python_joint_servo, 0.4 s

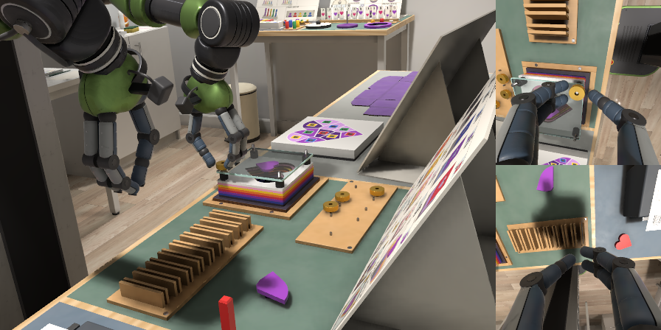R joints 5 -9 105 40 -98 91, 406 -176 172, 0 0 -100, -1 -100 0, 7, tips 0 -13 145, 12 11 146, -12 11 146. L joints -18 -8 91 10 -114 17, 341 119 82, 13 -2 -99, -99 4 -13, 29, tips 0 24 146, 12 -23 147, -12 -22 146. Torso joints 827. Base. Camera 850 -637 414, -48 80 -36, 87 49 -8
right.servo_j([0.082, -0.152, 1.839, 0.706, -1.705, 1.587])
right.gripper.move(0.007)
right.move_thumb(0.000, -0.013, 0.145)
right.move_index(0.012, 0.011, 0.146)
right.move_middle(-0.012, 0.011, 0.146)
left.servo_j([-0.320, -0.146, 1.592, 0.175, -1.988, 0.294])
left.gripper.move(0.029)
left.move_thumb(0.000, 0.024, 0.146)
left.move_index(0.012, -0.023, 0.147)
left.move_middle(-0.012, -0.022, 0.146)
torso.move(0.827)
base.move(0.000, 0.000, 0.000)

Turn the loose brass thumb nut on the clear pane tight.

right.servo_j([0.082, -0.154, 1.843, 0.706, -1.705, 1.587])
right.move_thumb(0.000, -0.012, 0.145)
right.move_index(0.012, 0.010, 0.146)
right.move_middle(-0.012, 0.010, 0.146)
left.servo_j([-0.165, -0.189, 1.618, 0.614, -1.709, 1.151])
